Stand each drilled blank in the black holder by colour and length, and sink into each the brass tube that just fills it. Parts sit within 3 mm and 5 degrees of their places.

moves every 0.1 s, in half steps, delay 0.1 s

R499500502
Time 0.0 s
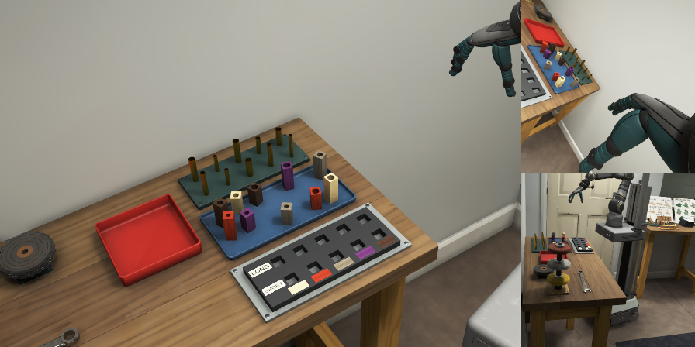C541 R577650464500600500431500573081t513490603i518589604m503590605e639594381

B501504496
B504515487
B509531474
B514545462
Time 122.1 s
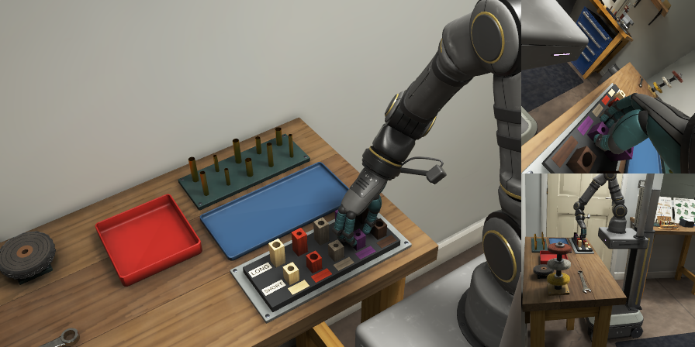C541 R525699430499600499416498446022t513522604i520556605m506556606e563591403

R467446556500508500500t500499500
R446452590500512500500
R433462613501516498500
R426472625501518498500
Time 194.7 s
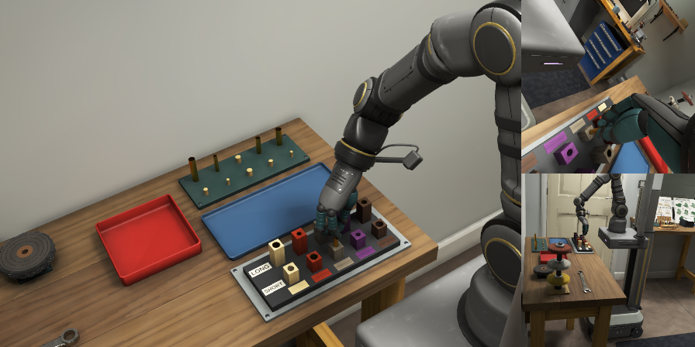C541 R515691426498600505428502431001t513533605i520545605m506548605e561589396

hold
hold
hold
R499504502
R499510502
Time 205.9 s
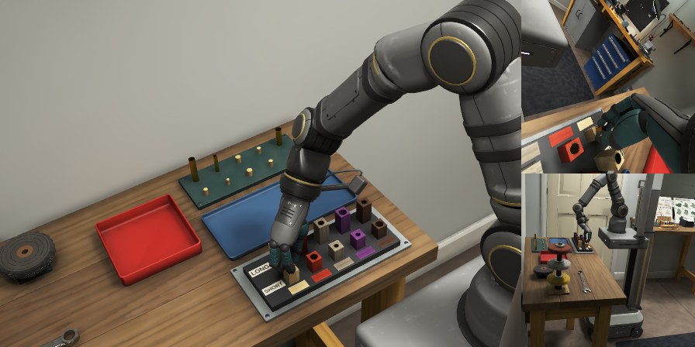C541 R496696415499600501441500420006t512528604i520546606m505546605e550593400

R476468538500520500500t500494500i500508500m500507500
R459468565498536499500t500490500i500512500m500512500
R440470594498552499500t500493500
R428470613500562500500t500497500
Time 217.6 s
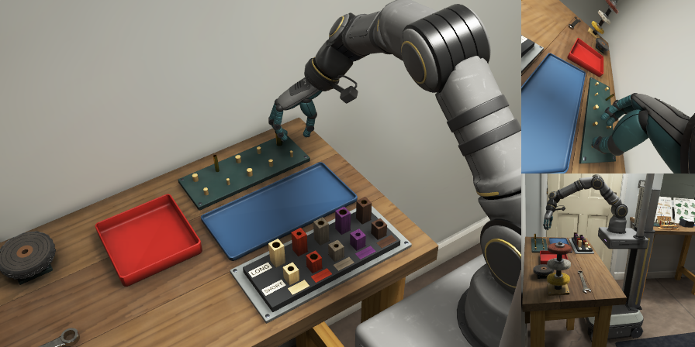C541 R501687488501600499400501509029t512518604i520560606m506560605e547608421

R466530585501536503500
R478530554502522501500
R491528527502512501500
R498520510
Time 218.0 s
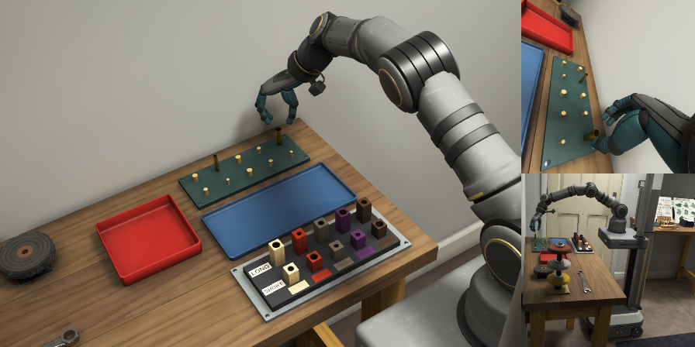C541 R494692505500600499405501531029t512518604i520560606m506560605e543621429

hold
hold
hold
hold
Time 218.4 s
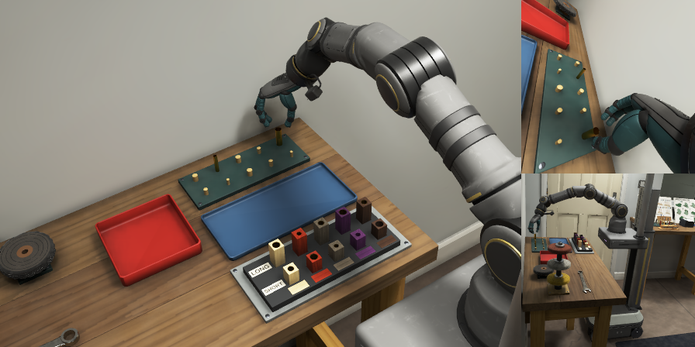C541 R494695506500600500406500533029t512518604i520560606m506560605e542623430

R501510498t500506500i500494500m500495500
R501518496e494504500
R501524496i500494500m500495500e493508501
R503520499t500505500i500493500m500495500e495508502
R500514500i500494500m500495500
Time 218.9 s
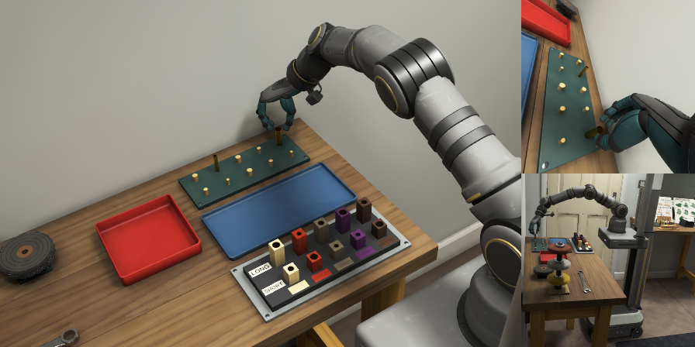C541 R494697505500600500406500533019t512524604i520555606m506555605e542623430

Rt500504500i500493500m500495500
R500502500t500504500i499493500m500494500
Rt500505500i499493500m500494500
Rt501500500i499498499m500494500
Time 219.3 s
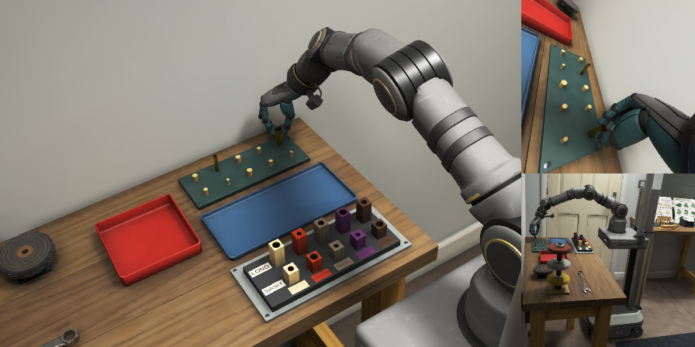C541 R494699505500600500406500533008t512527605i520548606m506549606e541624430

Rt501503499i499496498m500499499
Rt501506498i499495498m500499498
hold
Ri500498499m500499499
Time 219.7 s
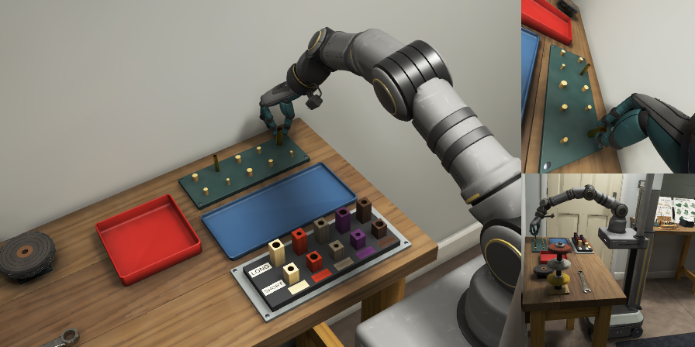C541 R494699505500600500406500533007t512526605i520544606m506547605e541624430

R502498501i500499499
R502482501
R503464497
R512436481500492500500
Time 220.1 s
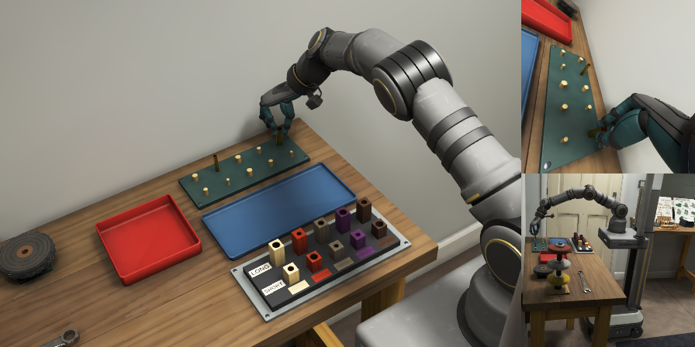C541 R494699505500600500406500533006t512527605i520544606m506548605e541624430

R525420458502484501500
R546422424502470501500
R564436394500460500500
R575454373500452500500
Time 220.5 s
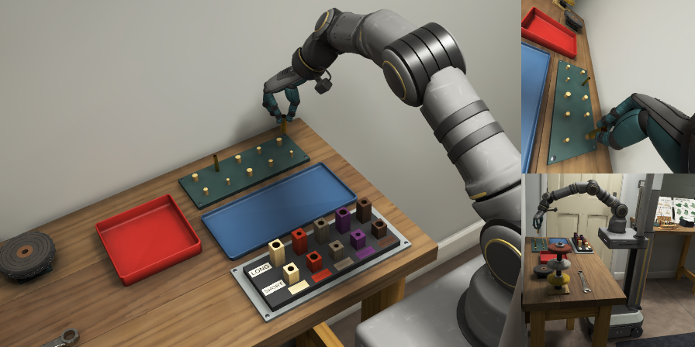C541 R497687499500600501403500525006t512527605i520544606m506548605e545613425

R580464366500448500500e548420429
R580472362500446500500
R580478362498446499500
R582486361498446499500
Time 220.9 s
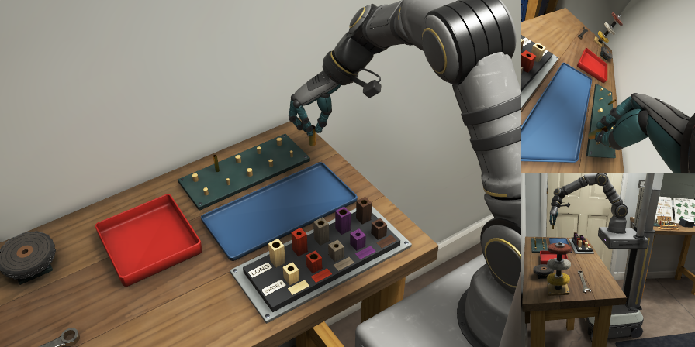C541 R511680476499600502400499495005t512527605i520542606m506548605e554598412

R581496363498446499500
R580508366498448499500i500502500m499497499
R574518375498450499500
R561534397498460499500
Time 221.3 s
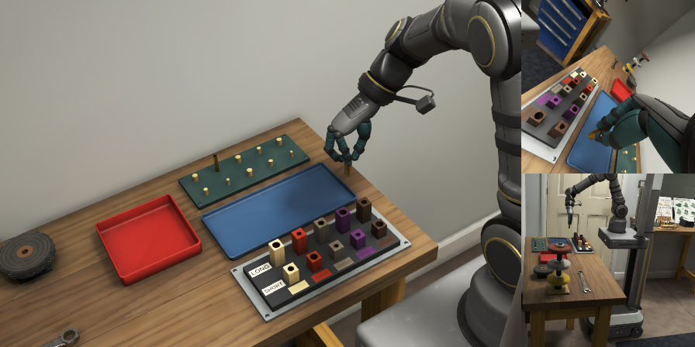C541 R525678452498600502407499464005t512527605i520542606m506548605e562590399

R546546424498470499500
R526546457498482499500
R512536481
R504520495
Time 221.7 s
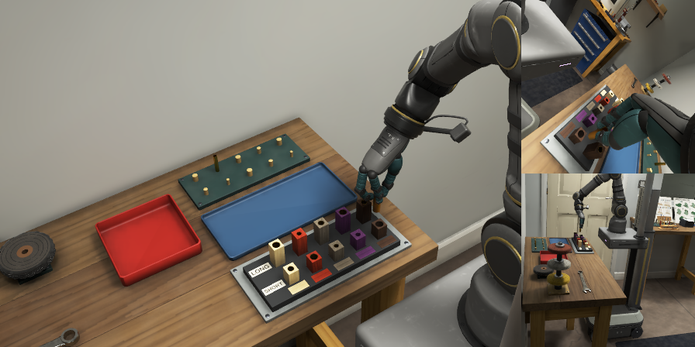C541 R534685437498600502416499446005t512528605i520543606m505548605e566588394

R500510500
R500504500
hold
hold
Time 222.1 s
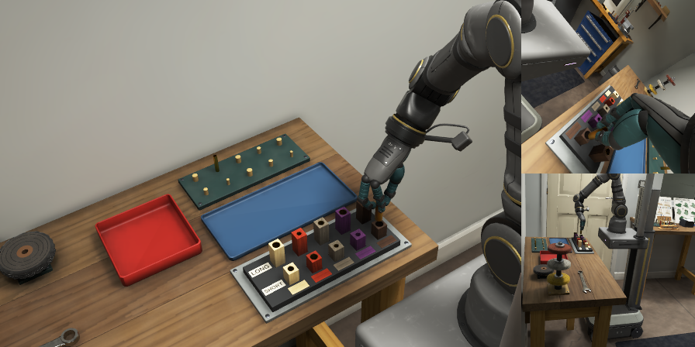C541 R534688436498600501417499445005t512528605i520543606m505548605e565589396

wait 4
R500502500
R501502498
R501502496
R501502496t500506499
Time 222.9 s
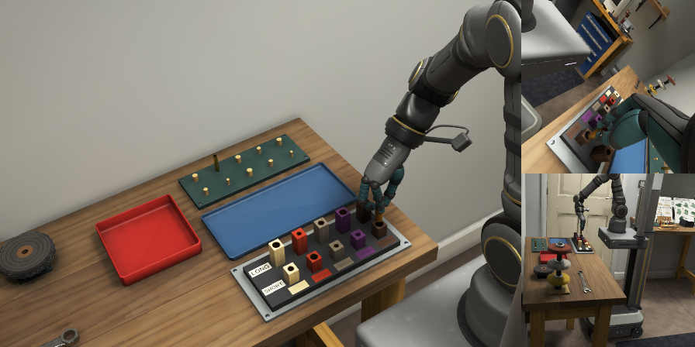C541 R534688436498600501417499445005t512528605i520543606m505548605e565589396

hold
R500502500
R502502501
hold
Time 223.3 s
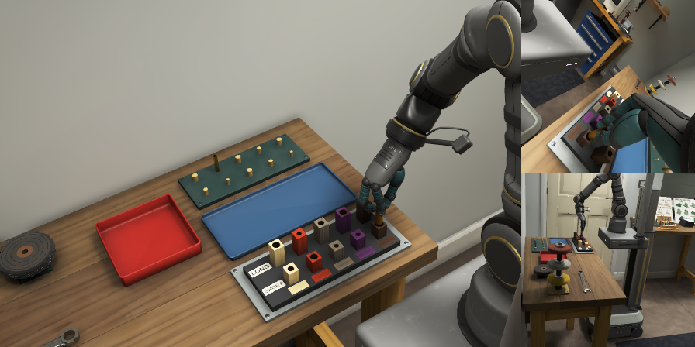C541 R534689435498600501417499445005t512528605i520543606m505548605e565588396

hold
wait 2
R499502502
R501506503
R501510503
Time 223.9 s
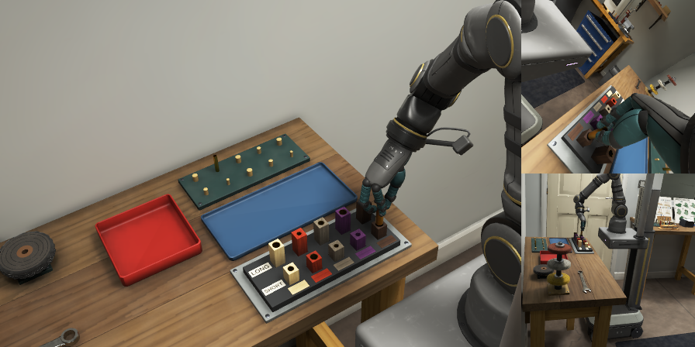C541 R534689435498600501417499445005t512528605i520543606m505548605e565589396

R501510503
R500510500
R500508500
R500506500
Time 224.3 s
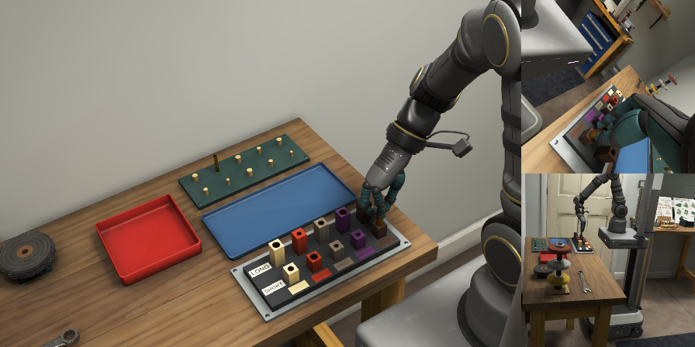C541 R535691435498600501417499445005t512528605i520543606m505548605e564589397

hold
hold
hold
R501506503
R501512503
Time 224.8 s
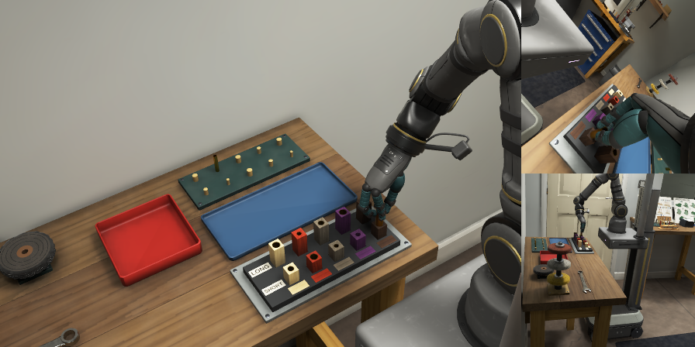C541 R534692435498600501417499445005t512528605i520543606m505548605e564589398

R500520500
R500522500
R500520500
R501514503
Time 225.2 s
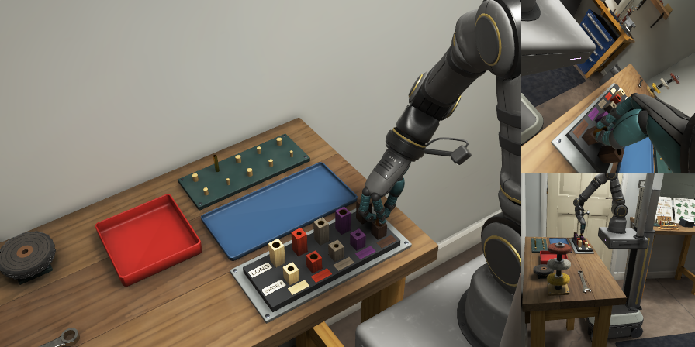C541 R534695435498600501417499445005t512528605i520543606m505548605e563590400

R501508503
hold
R500500500
hold
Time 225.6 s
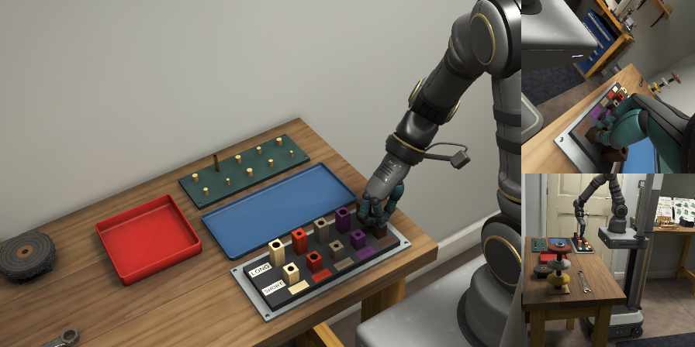C541 R535697435498600501417499445005t512528605i520543606m505548605e562591402

hold
hold
Rt500504498m500498499
R499498502t500501500i500501500m500499500
R499496502t500499500m500501500
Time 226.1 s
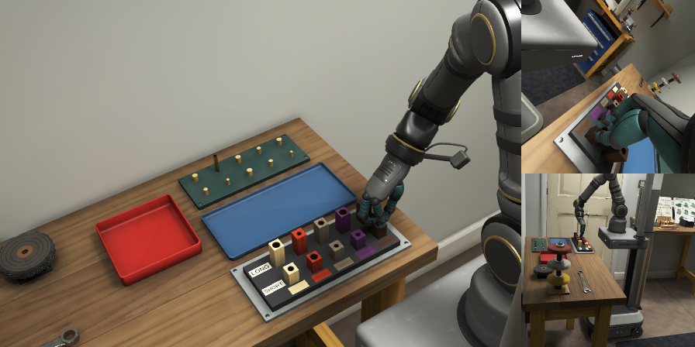C541 R534697435498600501417499445005t512528605i520543606m505548605e562591402

R499492502t500499500i500502501m500501500
R499482504t500499500i500504501m500502500
R490472509500504500500t500498500i500506502m500503500
R463464528500514500500t501495500i500509501m500506500
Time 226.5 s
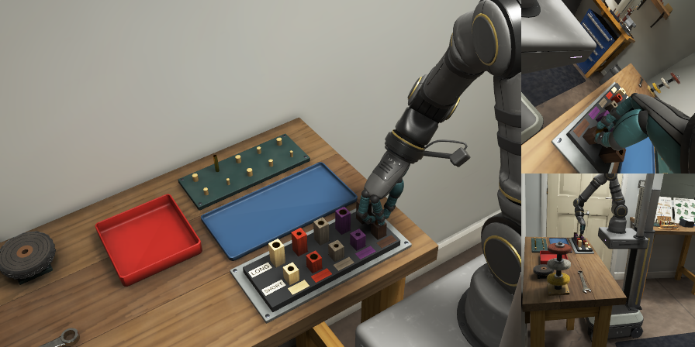C541 R534695436498600501417499445008t511526605i519543606m505550606e563590401

R430464551500524500500t501492499i500513499m500509499
R399470574498534499500t501494500i500515499m500506500
R383480586498540499500t501498500i501511499m500503500
R375488592500544500500t500501500i501505499e447528539
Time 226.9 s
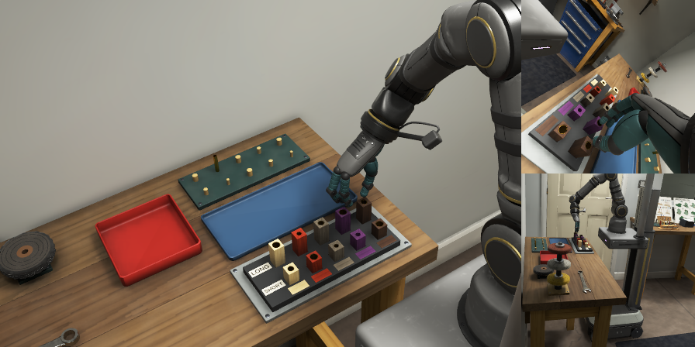C541 R522689445499600501409500458025t512519605i519556606m505558605e561590401

R371492595500544500500
R371496595500544500500
R371500595500546500500t500501500
R371504595501546503500
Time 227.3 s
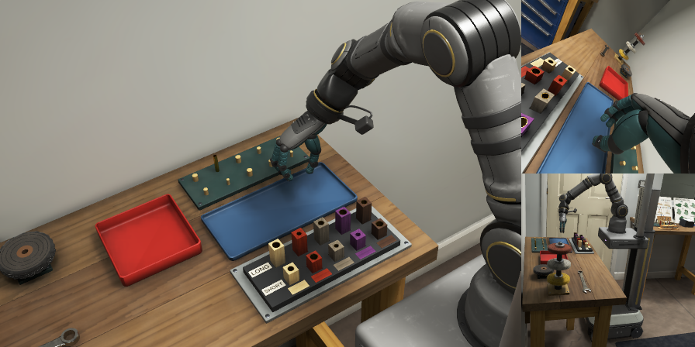C541 R499687461501600500401500483025t512520605i520558605m505558605e551596408

R371506595501546503500
R375510592501544503500
R380514588502542501500
R398520575502536501500
